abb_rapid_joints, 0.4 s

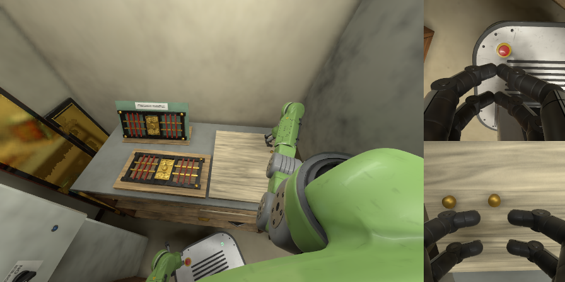R joints 46 15 54 33 134 128 27, 442 -572 832, 0 0 -100, 49 87 0, 26, tips 19 -21 131, 18 21 131, -18 21 130, -18 -21 131. L joints -27 -29 -8 94 19 -68 136, 159 157 492, 0 0 -100, 0 -100 0, 0, tips 18 9 146, 18 -4 146, -18 -6 146, -18 7 146. Torso joints 656. Base. Head -22 50. Camera 102 -31 1498, 59 -24 -77, -38 -92 0
T_ROB_R: MoveAbsJ [46.1,15.2,54.2,33.0,134.3,128.2,27.1], vmax, fine, tool0;
T_ROB_R: g_MoveTo 26.0;
T_ROB_R: Set_thumb [18.6,-20.9,130.7];
T_ROB_R: Set_index [18.4,21.1,130.6];
T_ROB_R: Set_middle [-18.4,20.8,130.4];
T_ROB_R: Set_ring [-18.4,-20.8,130.7];
T_ROB_L: MoveAbsJ [-27.4,-28.5,-7.6,93.7,18.5,-67.6,135.9], vmax, fine, tool0;
T_ROB_L: g_MoveTo 0.0;
T_ROB_L: Set_thumb [18.4,8.6,145.9];
T_ROB_L: Set_index [18.4,-4.4,146.3];
T_ROB_L: Set_middle [-18.4,-6.4,146.0];
T_ROB_L: Set_ring [-18.4,6.7,146.0];
Set_torso [656.1];
Set_base [0.0,0.0,0.0];
Set_head [-22.4,50.3];

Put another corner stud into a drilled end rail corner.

T_ROB_R: MoveAbsJ [45.9,14.7,53.7,33.6,134.6,127.5,27.7], vmax, fine, tool0;
T_ROB_R: g_MoveTo 26.4;
T_ROB_R: Set_thumb [18.0,-21.5,130.8];
T_ROB_R: Set_index [18.4,21.2,130.5];
T_ROB_R: Set_middle [-18.4,20.9,130.4];
T_ROB_R: Set_ring [-18.4,-20.9,130.7];
T_ROB_L: Set_thumb [18.4,5.7,144.6];
T_ROB_L: Set_index [18.4,-0.7,144.8];
T_ROB_L: Set_middle [-18.4,-2.8,144.5];
T_ROB_L: Set_ring [-18.4,3.4,144.1];
